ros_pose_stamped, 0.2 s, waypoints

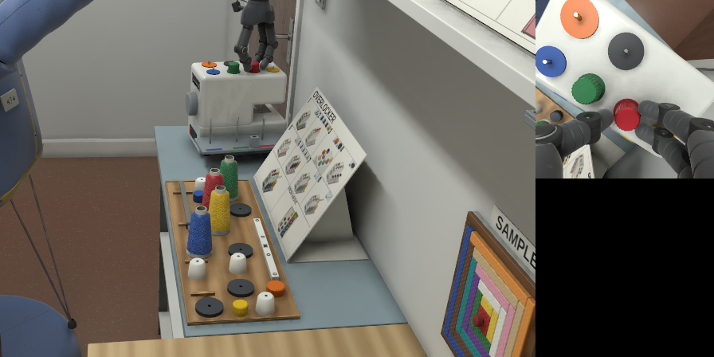R 737 249 266, -1 0 -100, 62 79 -1, 28, tips 0 -26 176, 15 26 177, -15 24 178. Base. Camera 786 -1751 905, 1 90 -45, 100 3 8
pose: {position: {x: 0.7370, y: 0.2494, z: 0.2661}, orientation: {x: -0.326, y: -0.945, z: 0.004, w: 0.003}}
gripper: {position: 0.0277}
thumb: {thumb_x: 0.0000, thumb_y: -0.0255, thumb_z: 0.1756}
index: {index_x: 0.0152, index_y: 0.0256, index_z: 0.1773}
middle: {middle_x: -0.0152, middle_y: 0.0239, middle_z: 0.1777}
base: {forward: 0.0000, left: 0.0000, turn_left: 0.000}

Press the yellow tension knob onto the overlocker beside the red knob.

pose: {position: {x: 0.7376, y: 0.2495, z: 0.2749}, orientation: {x: -0.326, y: -0.945, z: 0.004, w: 0.003}}
gripper: {position: 0.0295}
thumb: {thumb_x: 0.0000, thumb_y: -0.0259, thumb_z: 0.1756}
index: {index_x: 0.0152, index_y: 0.0249, index_z: 0.1772}
middle: {middle_x: -0.0152, middle_y: 0.0269, middle_z: 0.1777}
base: {forward: 0.0000, left: 0.0001, turn_left: 0.000}
